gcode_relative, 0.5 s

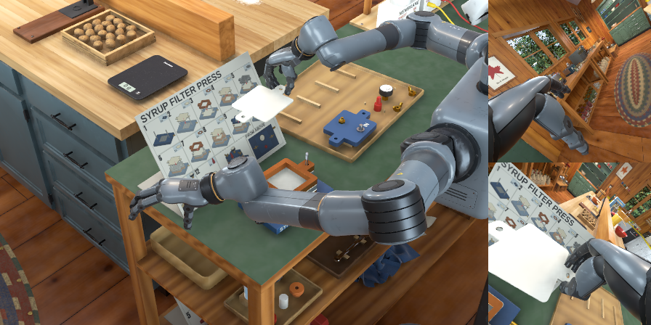R 614 -49 251, -1 0 -100, 100 -9 -1, 28, tips 17 24 123, 25 69 124, 6 69 124, -13 38 59. L 546 511 268, 38 25 -89, -77 -46 -45, 96, tips 17 13 122, 29 -106 123, 6 -107 125, -18 -107 121. Base. Camera -220 1238 1294, 46 -61 -65, -81 -58 -3

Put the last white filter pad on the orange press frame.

T1 G91 G1 X-65.5 Y49.2 Z-70.6 A-0.2 B-0.1 C-4.6 S13.7
